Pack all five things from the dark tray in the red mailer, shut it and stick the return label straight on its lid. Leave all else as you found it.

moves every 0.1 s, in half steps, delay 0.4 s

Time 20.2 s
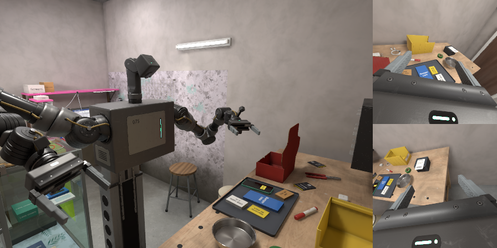C513 R449564354581551470460509409110e342496392 L581565502522517404403495477110e539597603

hold
R500496500 L500496500
R500484500e500484500 L500484500e500484500
R500470500e498470499 L500470500e498470499
R500456500e500456500 L500456500e500456500
R500448500e500450506 L500448500e504450501
R500448500e500450506 L500448500e504450501
R500450500e499452504 L500452500e503452500
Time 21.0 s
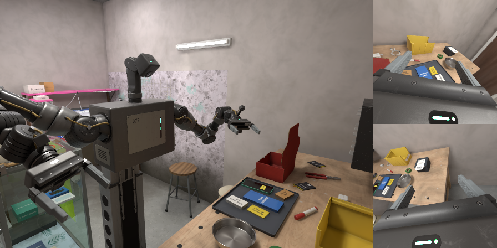C513 R450560354581551470460509409110e342492392 L581561502522517404403495477110e540594603

R500456500e500456500 L500456500e500456500
R500456500e500456500 L500456500e500456500
R500456500e500456500 L500456500e500456500
R500456500e500458500 L500456500e499458502
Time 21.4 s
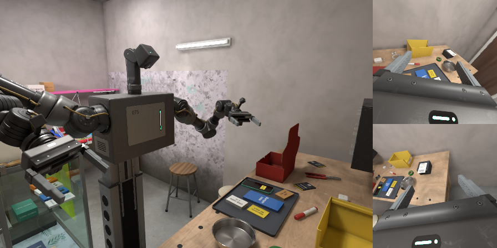C513 R450551354581551470460509409110e342485393 L581552502522517404403495477110e540586603

R500460500e498460499 L499460502e497460500
R500462500e500460497 L499462502e497462500
R500468500e500464494 L500468500e494466498
R500480500e499478492 L501480498e494478498
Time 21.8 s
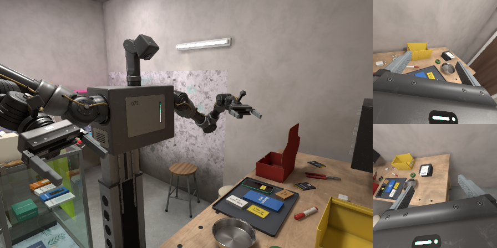C513 R450541354581551470460509409110e342475393 L581543502522517404403495477110e541576603

hold
hold
R500500500
hold
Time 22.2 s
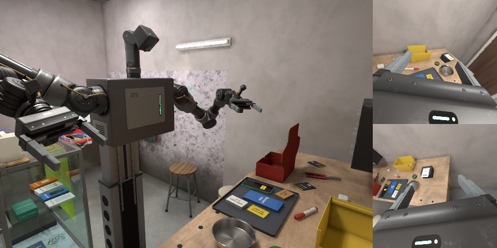C513 R450534354581551470460509409110e342466392 L581535503522517404403495477110e540567603

hold
B500500501
B500500506
B500500513
